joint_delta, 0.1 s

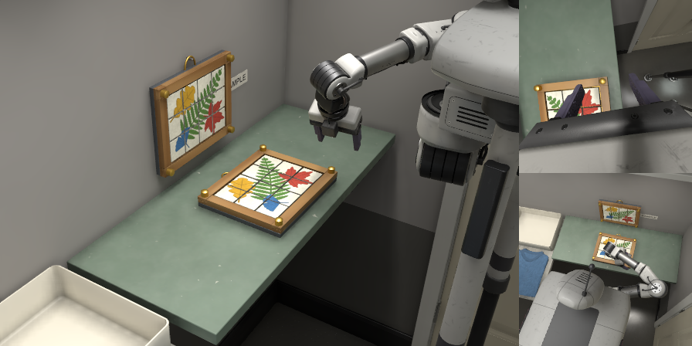R joints 78 109 -79 145 -86 105 -33, 534 -113 133, 9 -48 -87, -99 -17 -1, 80. Torso joints 621. Base. Camera -57 1033 827, 50 -69 -53, -81 -59 2

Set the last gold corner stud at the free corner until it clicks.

R508511540497537514493500 B500500500
